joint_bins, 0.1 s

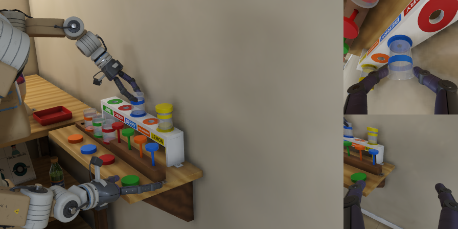R joints -37 5 -7 107 -7 8 78, 329 -196 113, 94 26 -21, 29 -94 16, 126, tips 0 -74 146, 0 74 147. L joints 65 34 -69 59 -48 -1 -32, 592 228 174, 46 -46 -76, 71 70 0, 42, tips 0 30 146, 0 -29 146. Torso joints 619. Base. Camera -221 -1208 741, 52 78 -36, 82 -57 -4

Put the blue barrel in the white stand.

128 128 128 128 128 128 128 255 128 128 128 128 128 128 128 128 128 128 128 128 128 57 128 134 130 128 121 130 128 128 128 128
